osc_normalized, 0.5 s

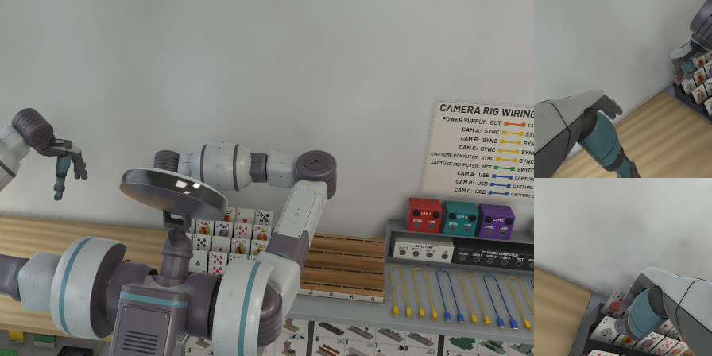R 669 146 161, 6 -8 -99, 99 -15 7, 5, tips 21 39 153, 24 76 155, 9 54 93. L 490 450 305, 0 0 -100, -100 0 0, 119, tips 21 14 152, 30 -130 154, 6 -130 154. Camera -953 -417 1117, 88 16 -44, 20 -98 4

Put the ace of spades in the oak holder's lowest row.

[-0.037, -0.002, -0.112, 0.000, 0.000, 0.000, 0.90, 0.000, 0.000, 0.000, 0.000, 0.000, 0.000, 0.000, 0.000, 0.000, 0.000, 0.000, 0.000, 0.000, 0.000, 0.000, -1.00, 0.000, 0.000, 0.000, 0.000, 0.000, 0.000, 0.000, 0.000, 0.000]
